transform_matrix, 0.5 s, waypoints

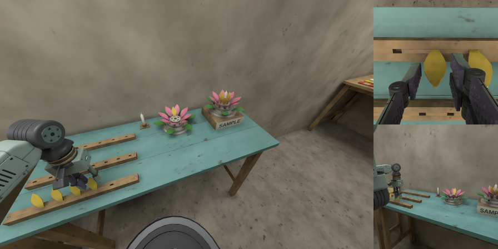R 531 274 891, 0 0 -100, -11 99 0, 36. Base. Camera 238 -20 1348, 74 -18 -65, -24 -97 0
matrix: -0.994 -0.112 0.002 0.531 -0.112 0.994 0.002 0.274 -0.003 0.002 -1.000 0.891; gripper: 0.036
base: 0.000 0.000 0.000

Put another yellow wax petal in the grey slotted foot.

matrix: -0.994 -0.112 0.003 0.531 -0.112 0.994 0.002 0.274 -0.003 0.002 -1.000 0.891; gripper: 0.026
